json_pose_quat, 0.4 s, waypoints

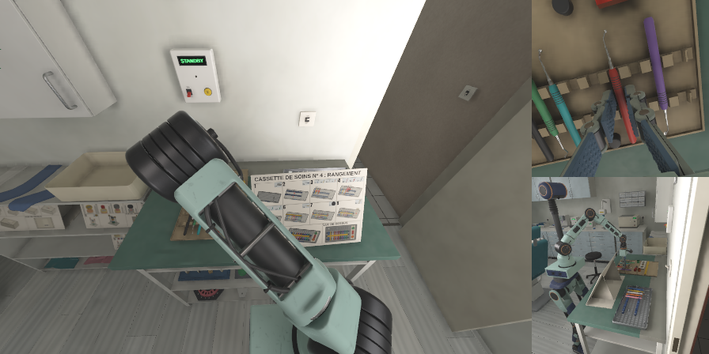R 450 311 35, 0 0 -100, 0 -100 0, 16. Base. Camera 2 132 682, 72 -3 -69, -4 -100 0
{"arm": {"position": [0.450, 0.311, 0.035], "rotation": [0.000, 1.000, 0.001, -0.002], "gripper": 0.016}, "base": [0.000, 0.000, 0.000]}

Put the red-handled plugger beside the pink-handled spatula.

{"arm": {"position": [0.450, 0.311, 0.036], "rotation": [0.000, 1.000, 0.001, -0.001], "gripper": 0.007}}
